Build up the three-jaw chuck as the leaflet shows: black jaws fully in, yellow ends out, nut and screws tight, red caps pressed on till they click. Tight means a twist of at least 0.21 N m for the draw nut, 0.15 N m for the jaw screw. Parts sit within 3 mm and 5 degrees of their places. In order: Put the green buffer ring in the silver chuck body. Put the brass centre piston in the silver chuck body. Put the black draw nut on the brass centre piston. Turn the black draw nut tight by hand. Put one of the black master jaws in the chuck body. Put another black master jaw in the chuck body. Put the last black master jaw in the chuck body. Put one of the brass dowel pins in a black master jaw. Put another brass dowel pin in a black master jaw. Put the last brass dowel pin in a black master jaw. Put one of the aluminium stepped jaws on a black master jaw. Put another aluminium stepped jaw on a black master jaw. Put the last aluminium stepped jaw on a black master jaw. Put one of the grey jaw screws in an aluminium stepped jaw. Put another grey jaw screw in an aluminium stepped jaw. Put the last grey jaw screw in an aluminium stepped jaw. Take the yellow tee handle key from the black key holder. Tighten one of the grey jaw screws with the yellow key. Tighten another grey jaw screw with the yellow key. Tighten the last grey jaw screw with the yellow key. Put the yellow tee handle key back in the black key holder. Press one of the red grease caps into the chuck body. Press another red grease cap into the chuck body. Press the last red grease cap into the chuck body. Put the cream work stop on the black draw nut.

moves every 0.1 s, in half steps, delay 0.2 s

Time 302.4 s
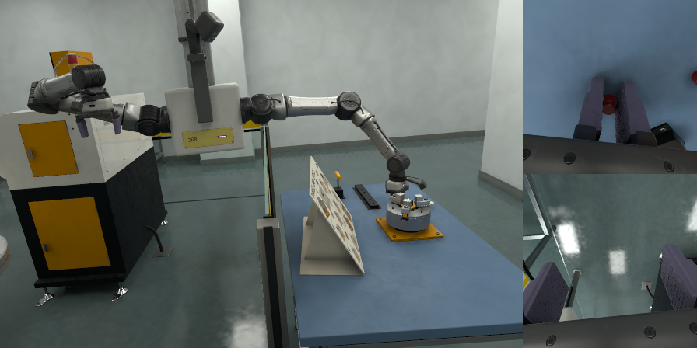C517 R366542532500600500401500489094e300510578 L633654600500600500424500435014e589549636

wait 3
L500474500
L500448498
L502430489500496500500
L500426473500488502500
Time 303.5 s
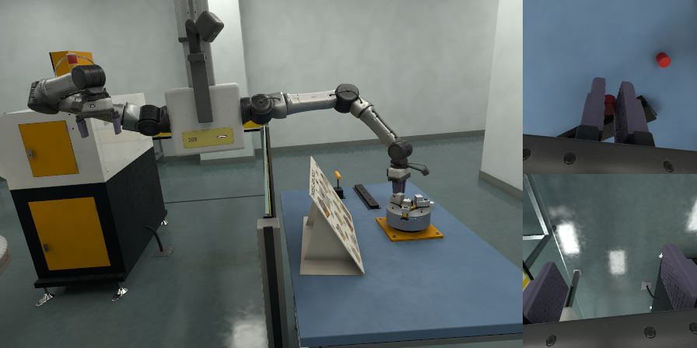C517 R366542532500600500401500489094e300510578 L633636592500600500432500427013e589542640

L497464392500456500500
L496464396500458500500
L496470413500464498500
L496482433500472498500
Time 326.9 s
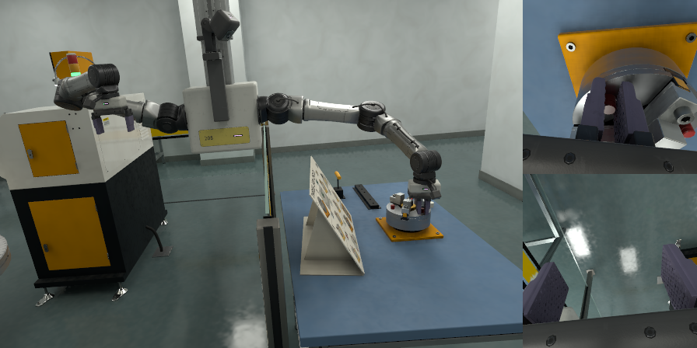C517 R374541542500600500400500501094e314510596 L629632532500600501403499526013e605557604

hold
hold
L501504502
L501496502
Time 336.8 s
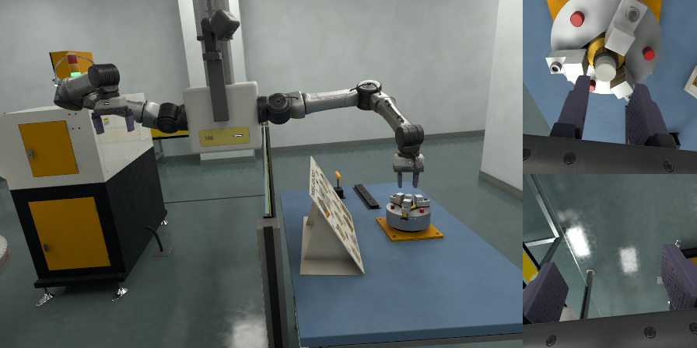C517 R374542542500600500400500501094e314510596 L621611547500600500403500525043e608537622

L468468523
L483482511
hold
hold
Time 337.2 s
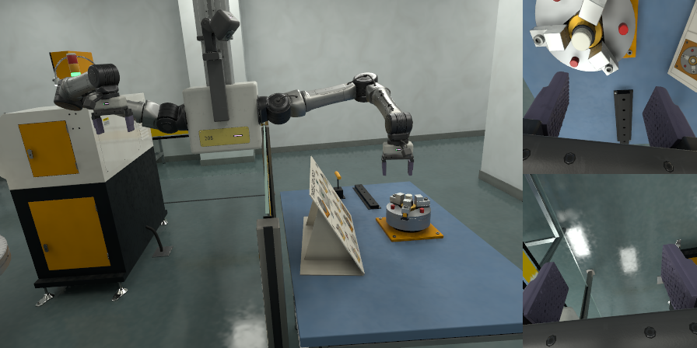C517 R373542542500600500400500501094e314510596 L613602552500600500403500525079e607530629

L500500500
hold
hold
hold
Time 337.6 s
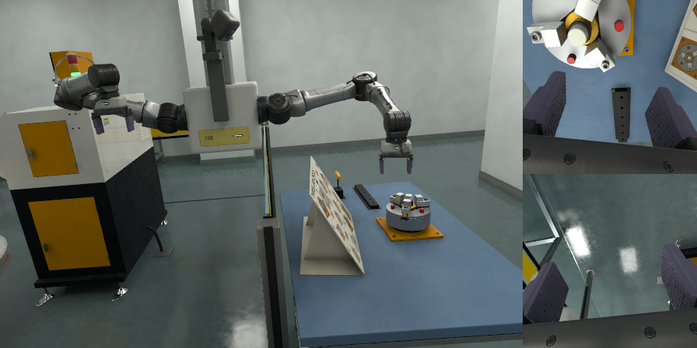C517 R373542542500600500400500501094e314510596 L612601553500600500403500525080e607529630

hold
hold
hold
hold
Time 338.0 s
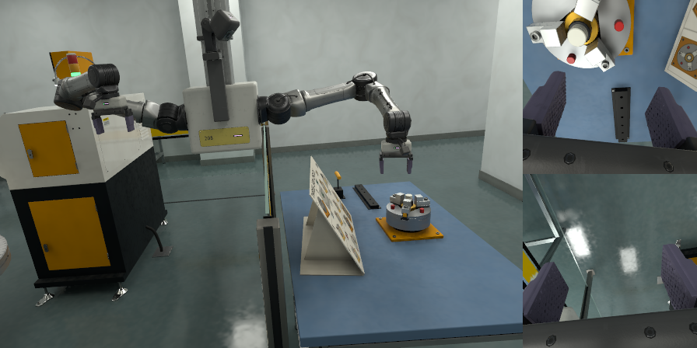C517 R373542542500600500400500501094e314510596 L612601553500600500403500525080e607529630

hold
hold
hold
hold
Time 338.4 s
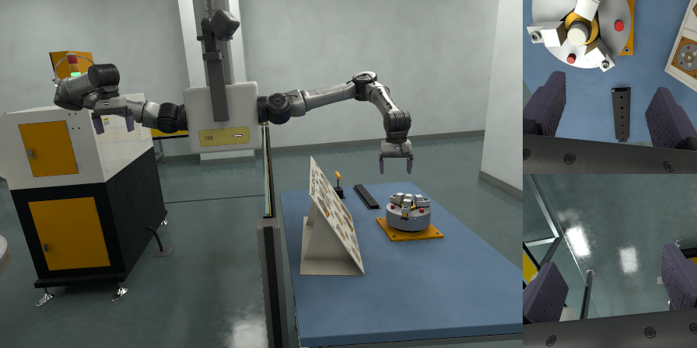C517 R374542542500600500400500501094e314510596 L612601553500600500403500525080e607529630

done
